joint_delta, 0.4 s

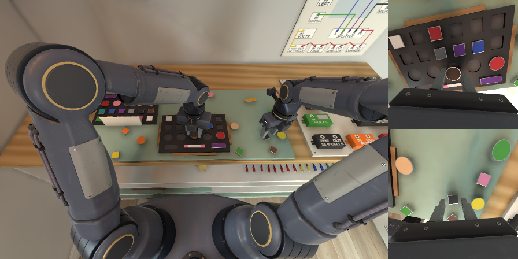R joints 2 16 -8 112 -23 51 -15, 395 -300 45, 0 0 -100, 33 -94 0, 38. L joints -35 37 -1 102 -20 54 33, 399 -6 47, 0 0 -100, -26 -97 0, 34. Torso joints 409. Base. Head -1 56. Camera 43 -2 611, 55 -1 -83, -1 -100 0

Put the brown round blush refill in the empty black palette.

R504510497506497483501500 L501509498503498489502494 B500500500
